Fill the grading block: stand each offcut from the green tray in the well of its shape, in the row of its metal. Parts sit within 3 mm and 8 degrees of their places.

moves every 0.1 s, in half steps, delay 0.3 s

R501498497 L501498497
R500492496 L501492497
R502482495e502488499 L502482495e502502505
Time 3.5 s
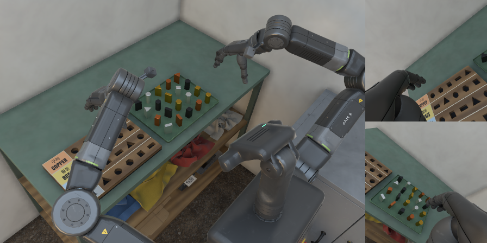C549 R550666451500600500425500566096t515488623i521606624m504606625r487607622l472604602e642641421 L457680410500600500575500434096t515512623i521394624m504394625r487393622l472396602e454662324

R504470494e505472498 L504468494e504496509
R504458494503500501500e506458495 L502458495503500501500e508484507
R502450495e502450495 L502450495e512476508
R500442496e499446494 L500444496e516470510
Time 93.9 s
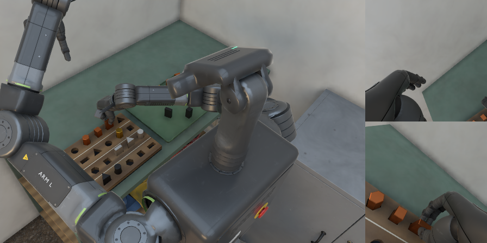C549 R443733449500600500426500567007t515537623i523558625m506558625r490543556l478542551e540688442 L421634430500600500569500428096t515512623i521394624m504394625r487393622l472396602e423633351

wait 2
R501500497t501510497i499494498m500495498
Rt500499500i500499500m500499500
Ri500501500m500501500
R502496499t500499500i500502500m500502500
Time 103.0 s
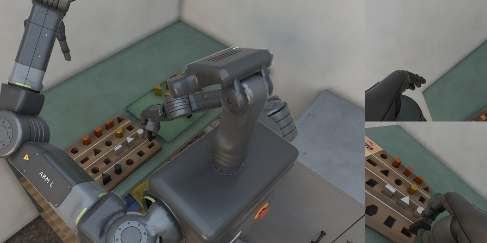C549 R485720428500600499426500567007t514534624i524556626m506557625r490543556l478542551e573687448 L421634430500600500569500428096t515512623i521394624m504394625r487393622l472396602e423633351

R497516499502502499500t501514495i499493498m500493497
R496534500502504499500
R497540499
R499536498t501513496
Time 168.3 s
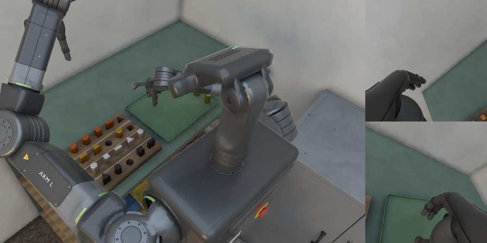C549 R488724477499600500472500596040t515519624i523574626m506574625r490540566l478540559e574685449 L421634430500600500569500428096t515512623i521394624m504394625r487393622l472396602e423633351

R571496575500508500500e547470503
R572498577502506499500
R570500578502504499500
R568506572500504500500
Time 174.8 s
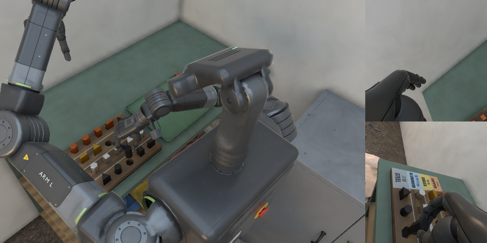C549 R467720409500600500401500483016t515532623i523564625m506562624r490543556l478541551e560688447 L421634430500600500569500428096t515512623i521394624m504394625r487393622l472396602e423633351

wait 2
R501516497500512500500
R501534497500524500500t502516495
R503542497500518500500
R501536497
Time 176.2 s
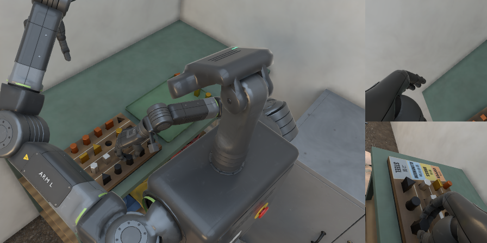C549 R468734409500600500400500494016t514531624i524563625m506562624r490543556l478541551e563695443 L421634430500600500569500428096t515512623i521394624m504394625r487393622l472396602e423633351

R501496497
hold
R501498497t502512497i498492498m500497499
R501500497t501504499i499497499m500499499
Rt500499500i500501500m500501500
Rt500499500i500501500m500501500
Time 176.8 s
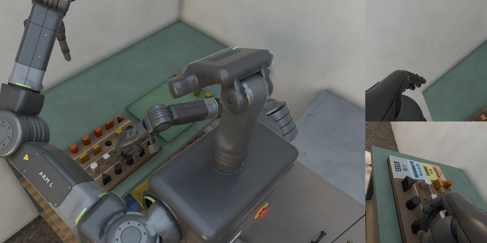C549 R468734409500600500400500494016t514531624i524563625m506562624r490543556l478541551e563695443 L421634430500600500569500428096t515512623i521394624m504394625r487393622l472396602e423633351

R501498497t500498500i500502500m500502500
R501494497t500498500i500502500m500503500
R499490498t500494500i500505500m500506500r500499501l500499501
R499478498t501493500i500506500m500507500r500499502
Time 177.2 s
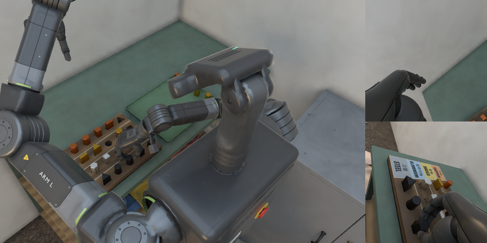C549 R468734409500600500400500494020t514530624i524565625m506564624r490543556l478541551e563695443 L421634430500600500569500428096t515512623i521394624m504394625r487393622l472396602e423633351

R503466501500502500500i500505500r500498506l500499504
R513456514500512500500t501497500m500503501r500499504l501499504
R523456531500524500500r500497504l501499506
R532470547500532500500r500498504
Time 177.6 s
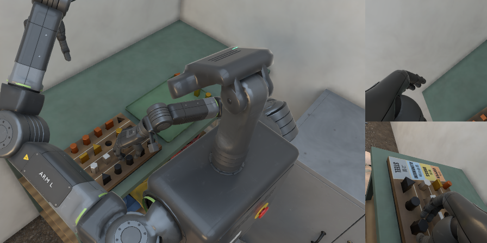C549 R468732409500600500400500494030t514524624i524570625m506570624r490542557l478541551e563694443 L421634430500600500569500428096t515512623i521394624m504394625r487393622l472396602e423633351

R540486554500538500500l500500504
R543496557502540499500l500500502
R542498560502540499500r500501501e544486504
R542498560500540500500r500501501
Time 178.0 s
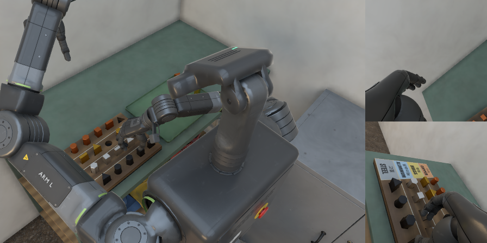C549 R473724417499600500401500513036t515522624i524572625m506573625r490539564l479539558e569691445 L421634430500600500569500428096t515512623i521394624m504394625r487393622l472396602e423633351

R542498558500540500500r500501501
R542498558499540498500
R542498558501540497500
R542498558502540499500
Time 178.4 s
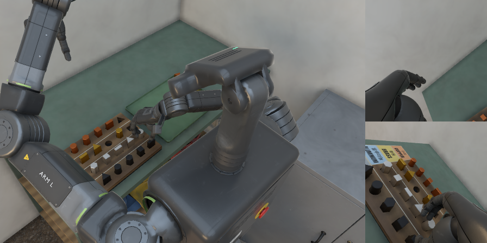C549 R482724430499600500409499541036t515522624i524572625m506573625r490540565l478539559e579689446 L421634430500600500569500428096t515512623i521394624m504394625r487393622l472396602e423633351

R542498558500540500500
R541498561500540500500
R540498559502540499500
R542498558502540499500
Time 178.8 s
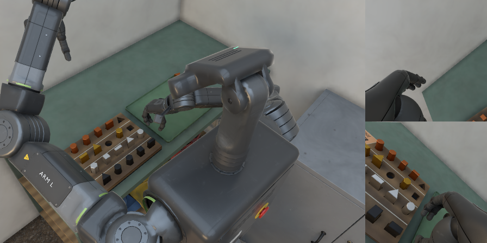C549 R490724443500600500425500566036t515522624i524572625m506573625r490540566l478539559e586687445 L421634430500600500569500428096t515512623i521394624m504394625r487393622l472396602e423633351

R542498558502540499500e521484502
R542498558500540500500
R542496558500540500500
R542498558500540500500
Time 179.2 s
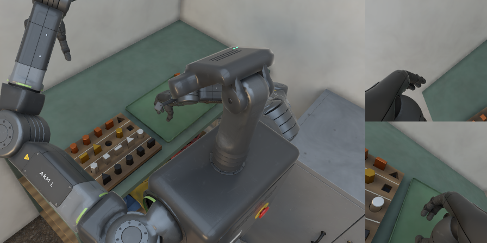C549 R499724456500600500448500585036t515522624i524572625m506573625r490540566l478539559e591684445 L421634430500600500569500428096t515512623i521394624m504394625r487393622l472396602e423633351

R542496558502540499500
R541498556501538497500
R541498556501538497500
R542498558500540500500
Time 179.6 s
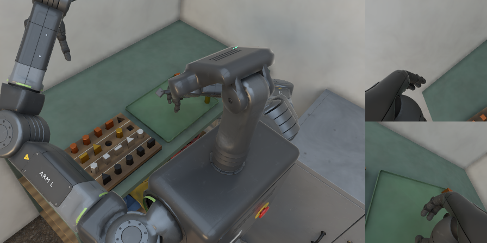C549 R508724469499600500475500597036t515522624i524572625m506573625r490540566l478539559e594682445 L421634430500600500569500428096t515512623i521394624m504394625r487393622l472396602e423633351

R541496561500540500500
R542498558502540499500
R541498556502540499500e492496506
R541500556502538499500e490496507
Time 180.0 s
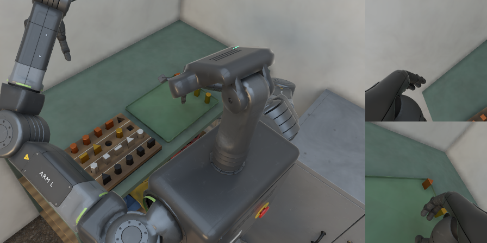C549 R517724482500600499504501600036t515522624i524572625m506573625r490540566l478539559e594682445 L421634430500600500569500428096t515512623i521394624m504394625r487393622l472396602e423633351

R539504557502536499500e487498506
R537512553500534500500
R534516546500530500500
R523516531502524499500
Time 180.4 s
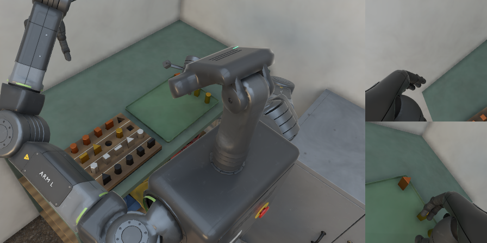C549 R524724494500600500529500596036t515522624i524572625m506573625r490540566l478539559e593681446 L421634430500600500569500428096t515512623i521394624m504394625r487393622l472396602e423633351

R512514517502516499500
R507506506
hold
hold
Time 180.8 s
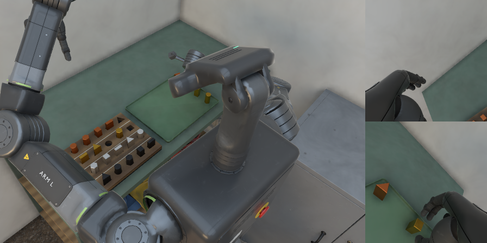C549 R531728504500600500550500586036t515522624i524572625m506573625r490540566l478539559e589683447 L421634430500600500569500428096t515512623i521394624m504394625r487393622l472396602e422633351

hold
hold
R498498496
hold
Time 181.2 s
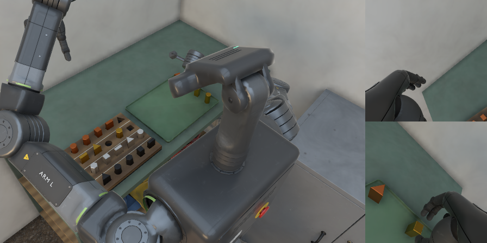C549 R532729505500600500552500586036t515521624i524572625m506573625r490540566l478539559e589683447 L421634430500600500569500428096t515512623i521394624m504394625r487393622l472396602e422633351

R498496496
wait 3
R499514498t500504500i499495500m500494500
R499528498500502500500t500510500i499489500m500488500
R500528496t500511501i500489500
R501518497t500505501i500495500
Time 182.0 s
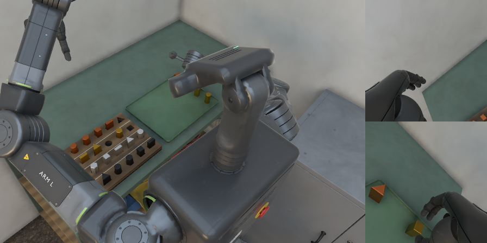C549 R531730505500600500552500586034t515522624i524571625m506571625r490540566l478539559e589683446 L421634430500600500569500428096t515512623i521394624m504394625r487393622l472396602e422633351

Rt500499500m500499500
R498502496t501508497i499496499m500495498r500500499l501500499
Rt502517494i499492497m499492496r500500497l501500497
Rt502519494i499491497m499491496
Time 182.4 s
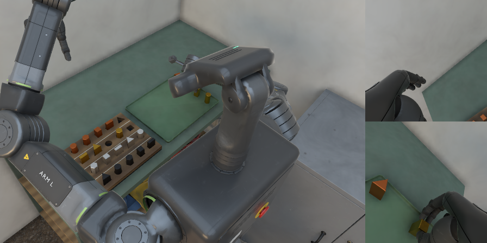C549 R532735505500600500553500585018t515529625i524563626m507562626r490540566l478539559e588685446 L421634430500600500569500428096t515512623i521394624m504394625r487393622l472396602e422633351

Rt502519494i499489497m499489496r500500497l501500497
Rt502521493i498489497m500489496r500500497
R501494497l500500498
R501488497t502520494i498490497m499490496r500500497l500500498
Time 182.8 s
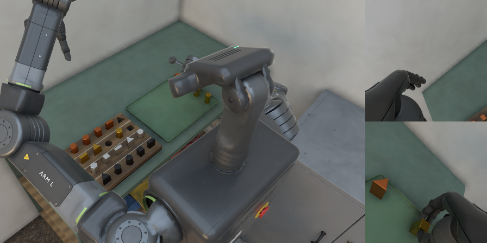C549 R531735505500600500553500585016t515531624i524562625m506561625r490540563l479539557e588685445 L421634430500600500569500428096t515512623i521394624m504394625r487393622l472396602e422633351

R501472497t501518494i499491497m499491496l500500498
R498454496501498502500t501515495i499492497m499492497r500501497l500501498
R494434492500488500500t501513496i499493498m500493497l500501498
R485420487502478499500t501512496i499494498m500494497
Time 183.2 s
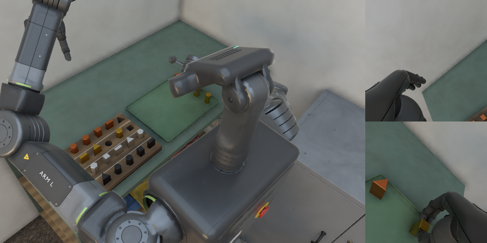C549 R531734505500600500552500585015t515531624i523561626m506561625r490540560l479539554e588685446 L421634430500600500569500428096t515512623i521394624m504394625r487393622l472396602e423633351

R464432470500468500500r500501499l500501499e509474511
R446456454500462500500t501512497m500494498l500501499
R432478443500460500500t501514496m500493498r499501499
R427490441500460500500t501516495i499493498m499493497r499501499
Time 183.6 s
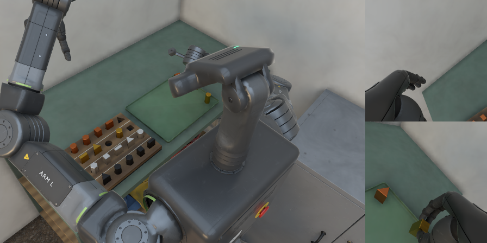C549 R528720502500600500540500592016t515530624i524561625m506561625r490541557l479541552e591680448 L421634430500600500569500428096t515512623i521394624m504394625r487393622l472396602e422633351

R427496441500460500500
R428496438500460500500t501515496r500501499
R431496439500460500500t501514496
R429496440499460503500
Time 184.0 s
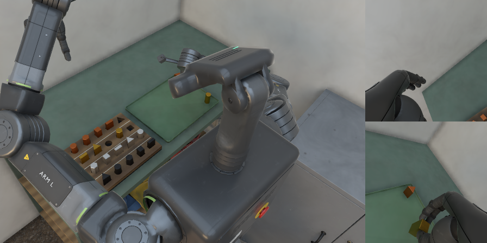C549 R513717490500600500511500599016t515530624i524561625m506561626r490542556l478541551e587681448 L421634430500600500569500428096t515512623i521394624m504394625r487393622l472396602e423633351

R429496440499460503500e469506503
R429496440500460500500e465506505
R429496440500460500500e461508502
R428498438500460500500e458512499
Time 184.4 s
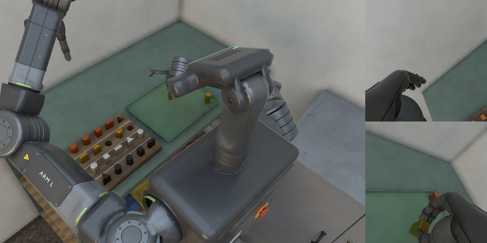C549 R498717477500600500481500598016t515530624i524561625m506561625r490543556l478541551e581684448 L421634430500600500569500428096t515512623i521394624m504394625r487393622l472396602e423633351

R429496440500460500500e458508499
R430496442500462500500e456508500
R430498442501464502500
R432502441498466501500
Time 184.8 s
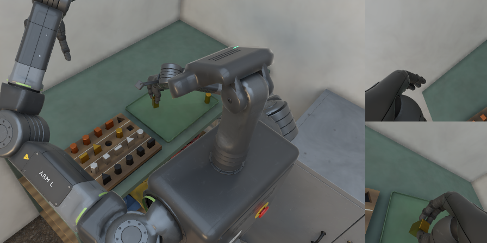C549 R485717466500600500457500590016t515530624i524561625m506561625r490543556l478541551e574685448 L421634430500600500569500428096t515512623i521394624m504394625r487393622l472396602e423633351

R438502447498470501500
R449504455500476500500
R464506468501482502500
R478504481501488502500
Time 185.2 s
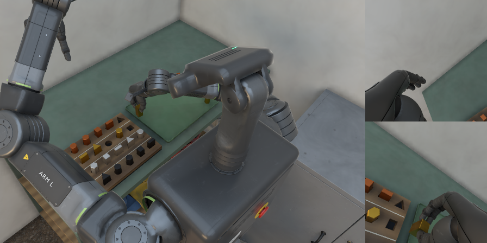C549 R469718453500600500433500574016t515530624i524561625m506561625r490543556l478541551e562688447 L421634430500600500569500428096t515512623i521394624m504394625r487393622l472396602e423633351

R491502491
hold
hold
R501496497
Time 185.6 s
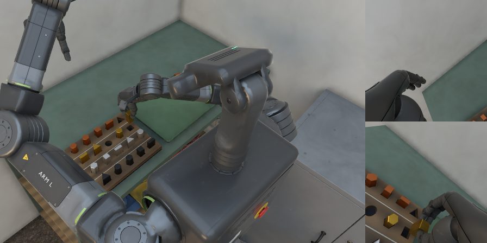C549 R463720449500600500426500567016t515530624i524561625m506561625r490543556l478541551e558689446 L421634430500600500569500428096t515512623i521394624m504394625r487393622l472396602e423633351

R501500497
R499516498500496500500
R500534500500494500500
R500540500
R502536499
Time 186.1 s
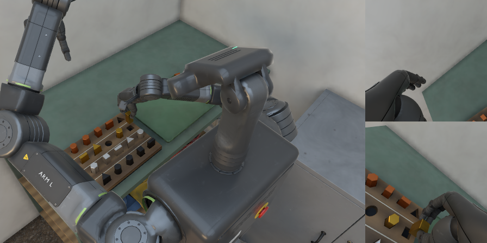C549 R463720448500600500426500567016t515530624i524561625m506561625r490543556l478541551e558689446 L421634430500600500569500428096t515512623i521394624m504394625r487393622l472396602e423633351

R501528497
R501524497
R498518496m500494498e500502500
R501516497
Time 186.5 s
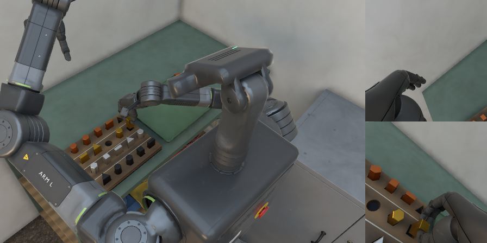C549 R463730449500600500424500565016t515530624i524561625m506561625r490543556l478541551e560693444 L421634430500600500569500428096t515512623i521394624m504394625r487393622l472396602e423633351

R502508499
R501504497
Rt501513496
hold
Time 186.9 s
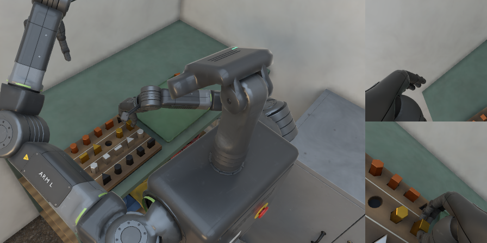C549 R463734449500600500424500565016t515530624i524561626m506561626r490543556l478541551e560693444 L421634430500600500569500428096t515512623i521394624m504394625r487393622l472396602e423633351

hold
R499498498t500506499i499497499m500497499
R499500498t500500501i500499500m500499500
R501498497t500499500i500501500m500501500
R501496497t500499499i500502500m500502500
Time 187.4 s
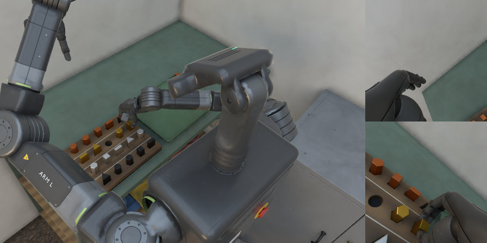C549 R463734449500600500424500565016t515530624i524561625m506561626r490543556l478541551e560693444 L421634430500600500569500428096t515512623i521394624m504394625r487393622l472396602e423633351

R501494497t500499499i500503500m500503500
R501490497t500498500i500503500m500503500
R502478499t500493500i500508500m500509500r500500503l500500502
R503466503500502500500t500494500m500508499r500499503l500499503
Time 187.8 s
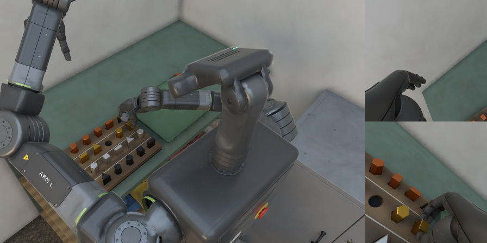C549 R463734449500600500424500565020t514528624i523563626m506563626r490543556l478541551e560693444 L421634430500600500569500428096t515512623i521394624m504394625r487393622l472396602e423633351

R513456518500510500500t501497500m500505499r500498507l501498506
R524454539500522500500r500500504
R536468556500530500500r500499503l500500503
R544484568500536500500r500500502l500500502
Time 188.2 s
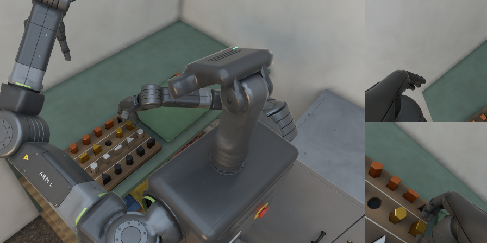C549 R464729449500600500425500566034t514522624i523571626m506571625r490542559l478541553e560691445 L421634430500600500569500428096t515512623i521394624m504394625r487393622l472396602e423633351

R548496573500538500500r500500502
R547498571500538500500r500500502e519488507
R546498572501538497500r500500502l500500501e517486508
R546496572502538499500
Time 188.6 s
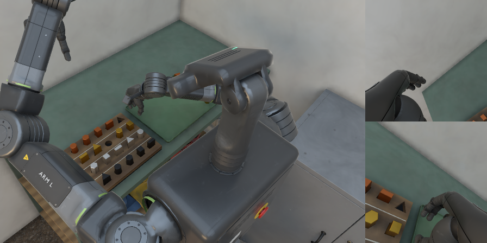C549 R470724460499600500439500580034t515522624i523571626m506572625r490541563l478540558e563690446 L421634430500600500569500428096t515512623i521394624m504394625r487393622l472396602e423633351

R546498572502538499500r500499501
R546498572500538500500
R545498570500538500500
R548496573502538499500
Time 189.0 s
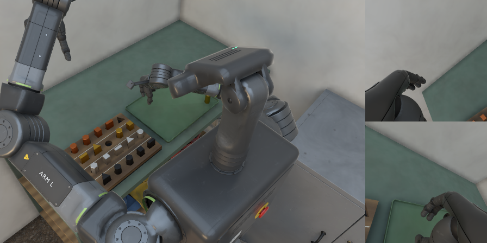C549 R480724476500600500464500593034t515522624i523571626m506572625r490541565l478540559e567687448 L421634430500600500569500428096t515512623i521394624m504394625r487393622l472396602e423633351

R546496572502538499500
R545496570500538500500
R546498572500538500500e486484508
R546498572502538499500e484482509
